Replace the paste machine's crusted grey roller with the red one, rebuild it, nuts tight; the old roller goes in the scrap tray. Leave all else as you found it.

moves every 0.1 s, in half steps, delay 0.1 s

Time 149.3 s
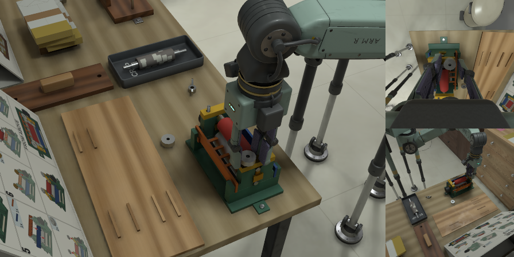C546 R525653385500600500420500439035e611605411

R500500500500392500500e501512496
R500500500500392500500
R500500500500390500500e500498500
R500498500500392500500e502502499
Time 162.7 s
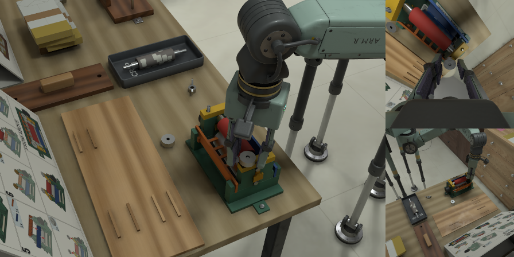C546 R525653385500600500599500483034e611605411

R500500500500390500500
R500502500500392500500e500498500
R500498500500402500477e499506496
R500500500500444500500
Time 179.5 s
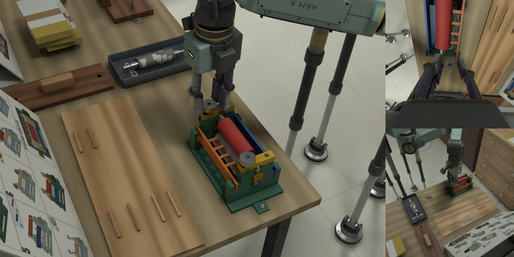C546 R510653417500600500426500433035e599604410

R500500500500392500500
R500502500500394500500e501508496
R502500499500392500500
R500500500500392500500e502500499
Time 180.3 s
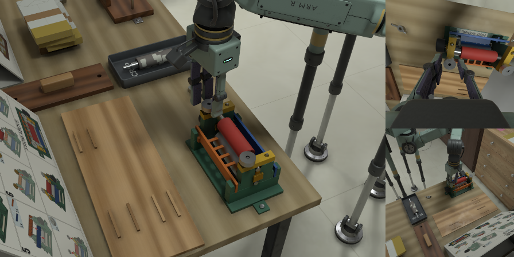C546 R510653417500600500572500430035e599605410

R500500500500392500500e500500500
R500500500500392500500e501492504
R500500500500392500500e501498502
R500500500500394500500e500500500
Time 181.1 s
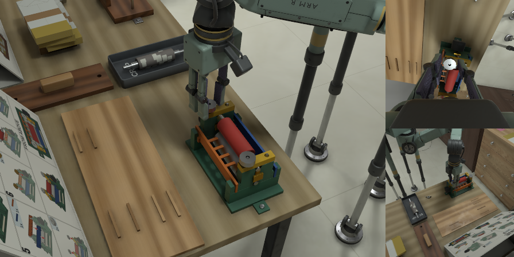C546 R510652417500600500567500574034e599602411

R500500500500498500500
R500500500500552500500
R500500500500592500500
R500500500500608500500
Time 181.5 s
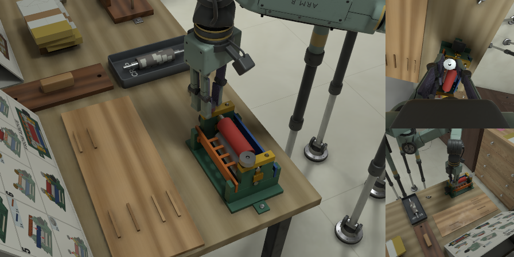C546 R510653417500600500586500551025e599605410

R500500500500610500500
R500500500500608500500e490540484
R500500500500610500500
R500500500500608500500e497514495
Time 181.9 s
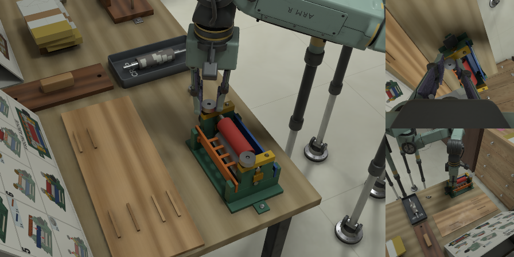C546 R510653417500600500596500471025e597614407

R500500500500610500500e500500500
R500500500500610500500e500502500
R500500500500608500500e501496502
R500500500500608500500
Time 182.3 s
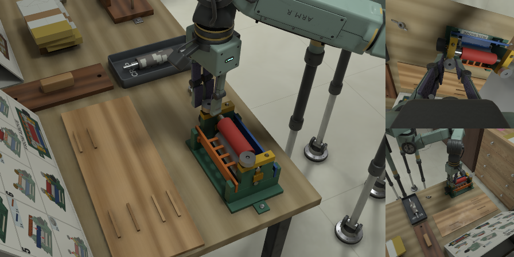C546 R510653417500600500543500410025e597614407

R500500500500610500500e501494502
R500500500500612500500
R500500500500610500500e498506499
R500500500500608500500e501494502
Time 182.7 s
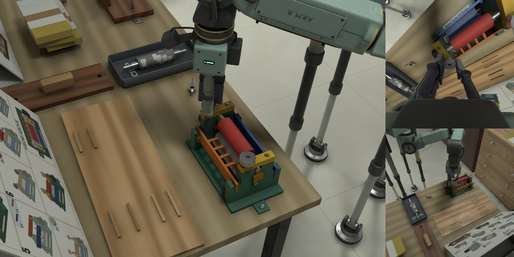C546 R510653417500600500462500407025e597614407

R500500500500608500500
R500500500500608500500e498498501
R500500500500608500500e501494502
R500500500498608501500e501494502
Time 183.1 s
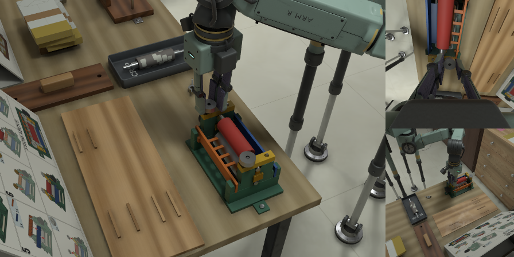C546 R510653417500600500406500465025e597614407

R500500500500608500500e500498500
R500500500500610500500
R500500500500610500500e500500500
R500500500500610500500e501496502
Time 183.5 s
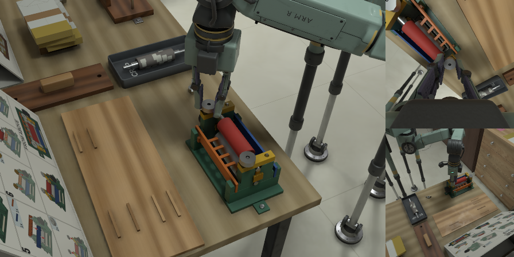C546 R510653417500600500411500545025e597614407

R500500500498608501500e501496502
R500500500500610500500e500500500
R500500500500600500500
R500500500500562500500
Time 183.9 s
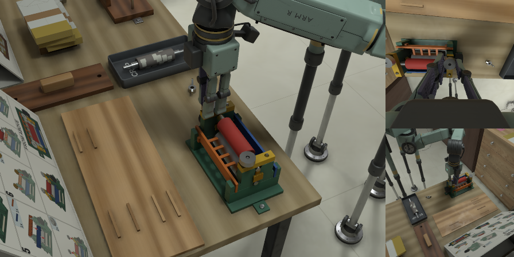C546 R510653417500600500471500596025e596615406

R500500500500522500500
hold
hold
R500500500500492500510
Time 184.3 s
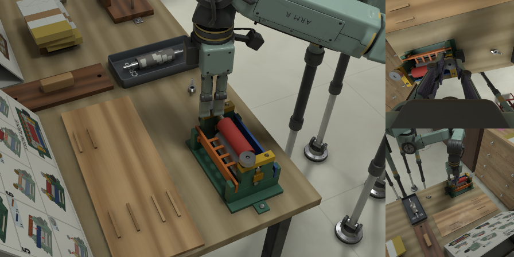C546 R510653417500600500480500598025e596616406

R500500500500478500509
R500500500500444500500
R500500500500410500500e509468510
R500500500500394500500
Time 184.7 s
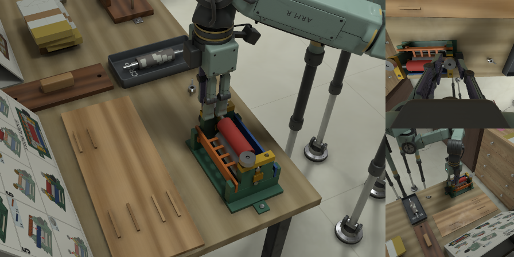C546 R510653417500600500442500582034e597612407

R500500500500392500500
R500500500500390500500
R500500500500390500500e504480509
R500498500500390500500e503490505
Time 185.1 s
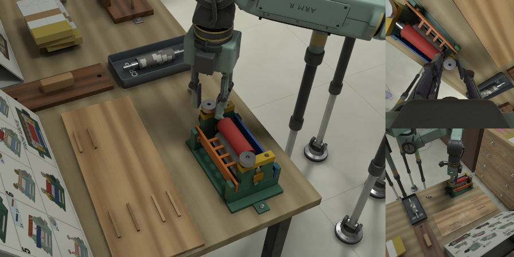C546 R510653417500600500401500514034e598606410

R500500500500390500500e502500499
R500500500500392500500e502500499
R500500500500390500500e503494503
R500500500498392501500e502500499
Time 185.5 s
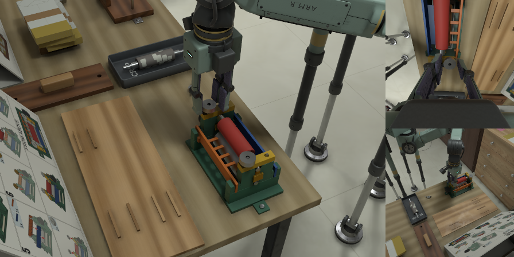C546 R510653417500600500423500436034e599605410

R500500500498390501500e502500499
R500500500500392500500e499504498
R500500500500392500500e500500500
R500500500500392500500e499504498
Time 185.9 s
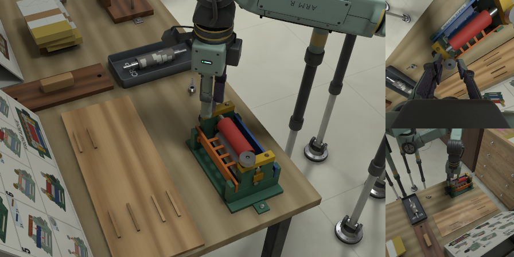C546 R510653417500600500496500400034e599605410

R500500500500392500500e502500499
R500500500501390502500e502504499
R500500500500392500500e502500501
R500500500500390500500e499504498
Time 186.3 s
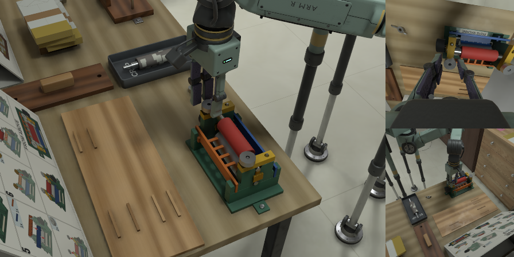C546 R510653417500600500570500429034e599606410

R500500500500390500500
R500500500500390500500e500500500
R500500500500392500500e500500500
R500500500500392500500e499506498
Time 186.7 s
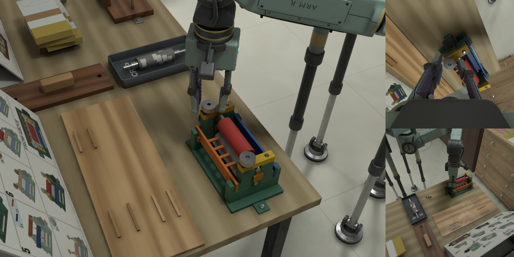C546 R510653417500600500600500504034e599605410

R500498500500392500500e501496502
R500500500500392500500e500498500
R500500500500402500486e500500500
R500502500500446500500
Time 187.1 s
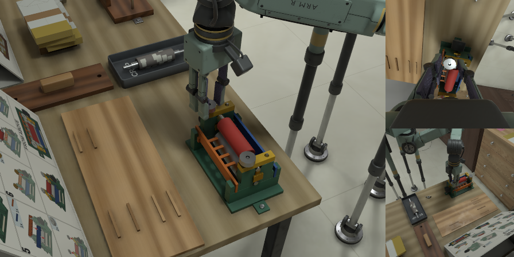C546 R510653417500600500567500574033e599605410

R500500500500498500500
R500500500500552500500
R499500498500590500500
R499500498500606500500e492540484
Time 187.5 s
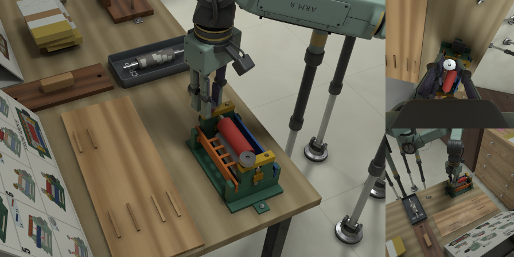C546 R510653417500600500586500551025e598608409

R499500498500610500500
R499500498500610500500
R499500498500608500500e498506499
R499500498500610500500
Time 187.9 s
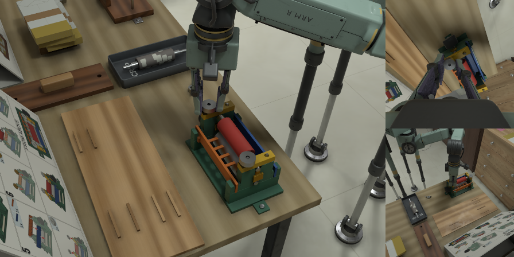C546 R510653417500600500596500472025e597614407

R499500498500612500500e500500500
R498500499500608500500e502494501
R498500499500610500500e500498500
R498500501500610500500e502496501
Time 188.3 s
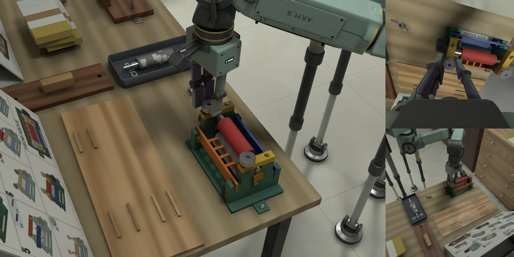C546 R510653417500600500544500410025e597614407

R498500501501610502500
R498500501501610502500e500502500
R498500501500612500500e501494502
R498500501500610500500e500500500
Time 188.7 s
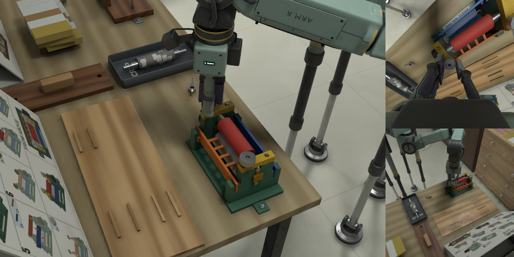C546 R510653417500600500462500407025e597614407

R498500501500608500500e501494502
R499500502500610500500
R501500502500608500500e501494502
R501500502500612500500
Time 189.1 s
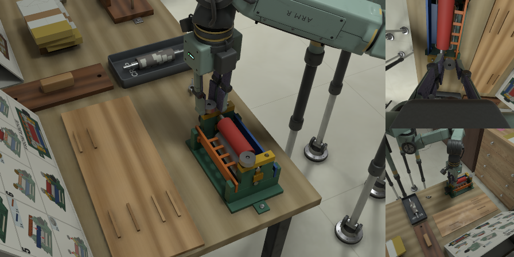C546 R510653416500600500406500465025e597613407

R501500502500608500500e497510497
R501500502502610499500e501494502
R501500502502608499500
R501500502500610500500e501496502
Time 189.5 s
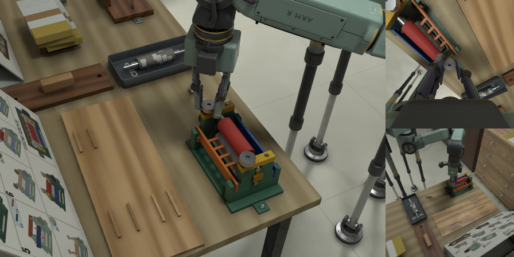C546 R509653417500600500410500544025e597614407

R501500502500612500500e500498500
R502500499500610500500
R502500499499604498500
R502500499499564498500
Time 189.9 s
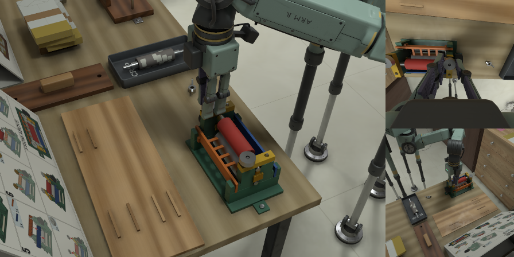C546 R509653417500600500470500595025e596617406

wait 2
R502500499500500500500
hold
R502500499500498500510
R502500499500490500500
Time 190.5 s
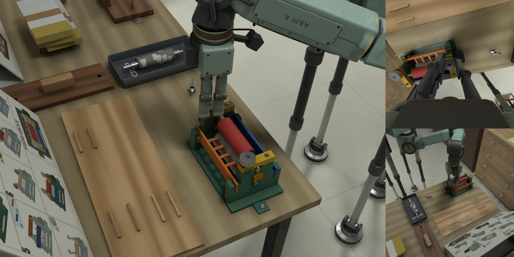C546 R509653417500600500480500598025e595618406

R500500500500478500500
R500500500500444500500
R500500500500408500500
R500498500500392500500
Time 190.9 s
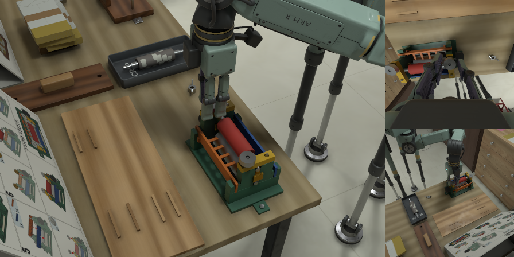C546 R510653417500600500451500587035e597615406

R500498500500392500500
R500500500500392500500e510462514
R500500500500390500500
R500500500500394500500
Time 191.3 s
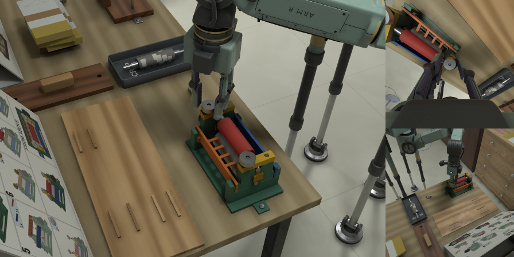C546 R510653417500600500403500523035e598607409

R500500500500392500500e503492503
R500500500500392500500e502502499
R499500498501392502500e501506498
R500500500500392500500
